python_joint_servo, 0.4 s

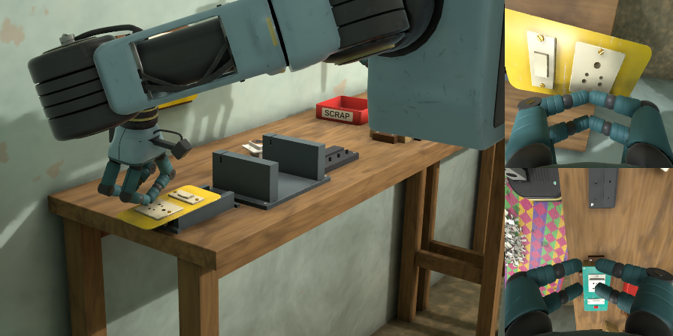R joints 104 91 -104 108 -90 89 -163, 393 -431 144, 0 0 -100, 100 0 0, 14, tips 19 -15 109, 19 15 109, -19 15 109, -19 -15 110. L joints 69 39 -83 98 -112 80 156, 492 150 26, 11 -5 -99, -12 99 -7, 0, tips 19 6 109, 19 -6 109, -19 -4 108, -19 5 108. Torso joints 673. Base. Camera -313 898 434, 59 -75 -31, -79 -62 0
right.servo_j([1.809, 1.596, -1.822, 1.886, -1.568, 1.554, -2.852])
right.gripper.move(0.014)
right.move_thumb(0.019, -0.015, 0.109)
right.move_index(0.019, 0.015, 0.109)
right.move_middle(-0.019, 0.015, 0.109)
right.move_ring(-0.019, -0.015, 0.110)
left.servo_j([1.196, 0.683, -1.457, 1.709, -1.951, 1.398, 2.728])
left.gripper.move(0.000)
left.move_thumb(0.019, 0.006, 0.109)
left.move_index(0.019, -0.006, 0.109)
left.move_middle(-0.019, -0.004, 0.108)
left.move_ring(-0.019, 0.005, 0.108)
torso.move(0.673)
base.move(0.000, 0.000, 0.000)

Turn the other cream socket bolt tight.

right.servo_j([1.808, 1.595, -1.822, 1.882, -1.568, 1.552, -2.856])
right.gripper.move(0.013)
right.move_middle(-0.019, 0.016, 0.109)
left.servo_j([1.208, 0.689, -1.476, 1.715, -1.915, 1.335, 2.232])
left.move_thumb(0.019, -0.006, 0.099)
left.move_index(0.019, 0.011, 0.093)
left.move_middle(-0.019, 0.010, 0.094)
left.move_ring(-0.019, -0.010, 0.094)
